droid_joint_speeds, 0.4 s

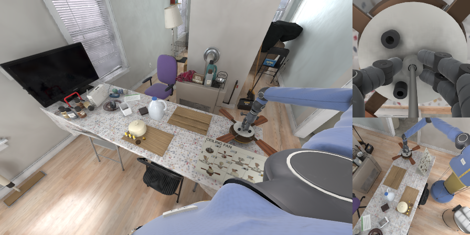R joints 63 85 -92 82 -60 1 136, 515 -858 871, 0 0 -100, 66 -75 0, 22, tips 0 -24 176, 15 18 177, -15 23 178. Torso joints 882. Base. Head -23 46. Camera 129 -43 1699, 64 -27 -72, -39 -92 -1

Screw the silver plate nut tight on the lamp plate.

[0.03, 0.03, 0.03, 0.03, -0.05, 0.01, -0.02, 0.86, 0.000, 0.000, 0.000, 0.000, 0.000, 0.000, 0.000, 0.000, 0.000, 0.000, 0.000, 0.000, 0.000, 0.00, 0.00]
